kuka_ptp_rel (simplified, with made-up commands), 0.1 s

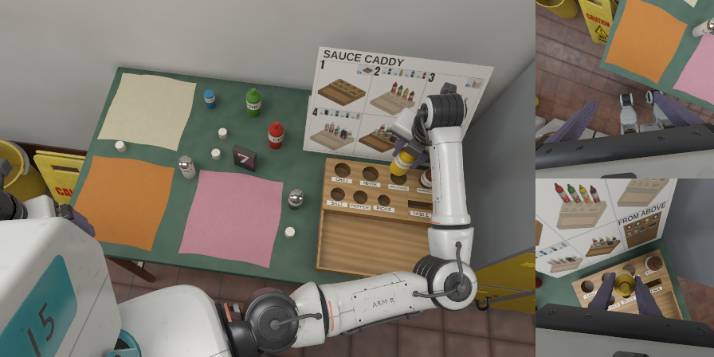R joints 105 104 -83 87 -101 104 -141, 281 -690 987, 9 -14 -99, -85 -52 0, 41. L joints 113 36 -87 115 -66 96 -98, 355 113 1032, 0 0 -100, 0 -100 0, 128. Torso joints 321. Base. Camera 13 -212 1838, 36 -15 -92, -36 -93 1

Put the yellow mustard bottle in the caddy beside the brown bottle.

R: PTP_REL {A1 -0.80, A2 0.47, A3 -1.27, A4 -0.48, A5 0.20, A6 -2.07, A7 0.01}
R: GRIP(38.5)
